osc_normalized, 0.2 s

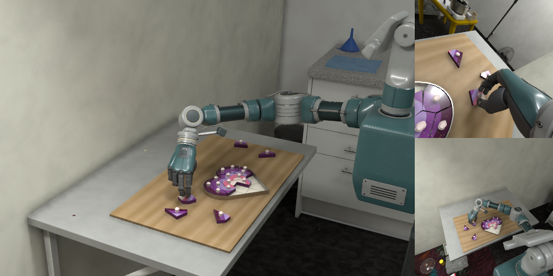R 578 66 46, 0 0 -100, -26 97 0, 15, tips 15 32 125, 23 62 126, 7 62 126, -10 40 66, -21 39 60. Base. Camera -103 1299 849, 41 -82 -41, -89 -45 2

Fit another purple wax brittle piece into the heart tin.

[-0.001, 0.003, -0.046, 0.000, 0.000, 0.000, 0.70, 0.000, 0.000, 0.000, 0.000, 0.000, 0.000, 0.000, 0.000, 0.000, 0.000, 0.000, 0.000, 0.000, 0.000, 0.000, 0.000, 0.000, 0.000]
